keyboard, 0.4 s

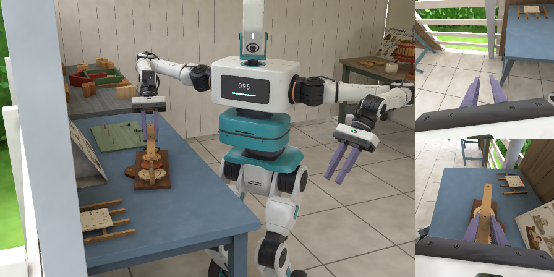R -222 647 1684, 8 72 -69, -99 0 -11, 29. L 377 643 1323, -52 75 -41, -62 0 78, 30. Base. Camera 784, 0 36 93, 100 1 0

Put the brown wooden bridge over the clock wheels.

R> a1 f3 w1 x29
